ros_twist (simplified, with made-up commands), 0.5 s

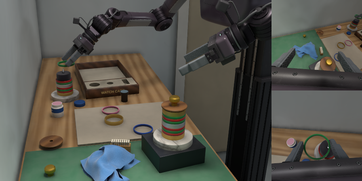R 635 -297 176, 75 -3 -66, -4 -100 0, 68. L 458 332 323, 67 -51 -54, -61 -79 -1, 110. Base. Camera 922 1054 587, -37 -85 -37, -91 40 0

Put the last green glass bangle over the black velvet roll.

right_twist: {linear: {x: 0.014, y: -0.064, z: -0.028}, angular: {x: -0.01, y: 0.00, z: -0.06}}
right_gripper: {position: 0.064}
left_twist: {linear: {x: 0.000, y: -0.001, z: 0.000}, angular: {x: 0.00, y: 0.00, z: 0.00}}
left_gripper: {position: 0.110}
cmd_vel: {linear: {x: 0.000, y: 0.000}, angular: {z: 0.000}}
